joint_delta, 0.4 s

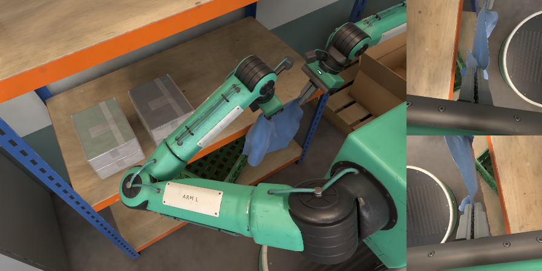R joints 87 42 -85 134 83 -67 4, 411 -41 729, 9 45 -89, 100 -5 8, 2. L joints 63 40 -51 136 83 -96 -7, 413 89 762, 12 -39 -91, -99 4 -15, 3. Torso joints 347. Camera 5 480 1412, 54 -23 -81, -49 -87 -7

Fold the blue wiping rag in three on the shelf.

R547491505481560445471498 L490495492482503500529497 T497
